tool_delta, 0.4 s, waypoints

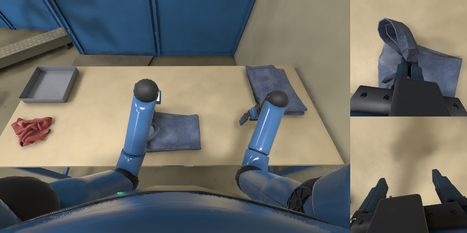R 392 729 385, 0 100 9, 100 0 0, 94. L -114 593 424, -11 88 47, 99 11 3, 10. Base. Head 0 60. Camera 1641, 0 87 50, 100 0 0

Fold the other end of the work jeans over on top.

R500500500 L494554509502491502498 B500500500 E499500
